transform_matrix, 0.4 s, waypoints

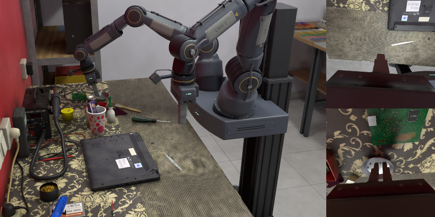R 542 -408 26, -26 0 -97, 0 -100 0, 10. L 340 383 233, 0 1 -100, 0 -100 -1, 0. Base. Camera 653 1405 747, -22 -89 -41, -97 24 1
right matrix: 0.965 0.002 -0.261 0.542 0.003 -1.000 0.002 -0.408 -0.261 -0.002 -0.965 0.026; gripper: 0.010
left matrix: 1.000 -0.001 -0.002 0.340 -0.001 -1.000 0.007 0.383 -0.002 -0.007 -1.000 0.233; gripper: 0.000
base: 0.000 0.000 0.000

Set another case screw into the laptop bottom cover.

right matrix: 0.965 0.002 -0.261 0.542 0.003 -1.000 0.002 -0.408 -0.261 -0.003 -0.965 0.026; gripper: 0.000
left matrix: 1.000 -0.002 -0.002 0.340 -0.002 -1.000 0.007 0.383 -0.002 -0.007 -1.000 0.233
